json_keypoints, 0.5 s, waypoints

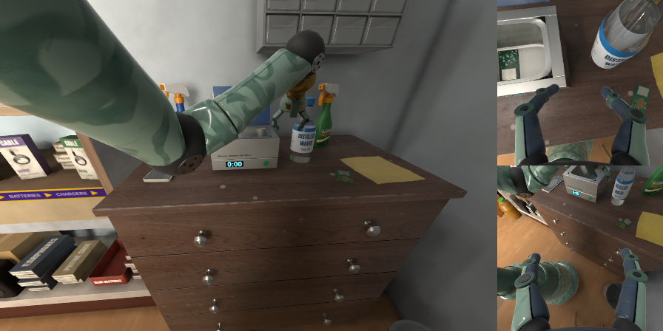R 341 -59 247, 12 76 -64, 98 -19 -4, 83, tips 0 -50 96, 0 49 97. L 488 259 129, 44 30 -85, 55 -83 -1, 45, tips 0 28 96, 0 -27 96. Camera 103 60 243, 67 58 -47, 66 -76 0
{"right": {"points": [327.2, -149.9, 323.9, 290.5, -49.1, 249.4, 391.8, -68.5, 244.8], "thumb": [0.0, -49.5, 96.4], "index": [0.0, 49.0, 96.9]}, "left": {"points": [435.1, 222.9, 230.5, 506.2, 231.8, 128.9, 470.3, 285.8, 129.2], "thumb": [0.0, 28.2, 96.3], "index": [0.0, -27.5, 96.5]}}

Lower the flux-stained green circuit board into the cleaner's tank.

{"right": {"points": [327.2, -150.7, 324.0, 290.6, -49.9, 249.4, 391.8, -69.3, 244.9]}, "left": {"points": [471.0, 83.5, 144.0, 558.7, 80.1, 56.0, 537.8, 141.4, 56.7], "thumb": [0.0, 28.4, 96.3], "index": [0.0, -27.7, 96.5]}}
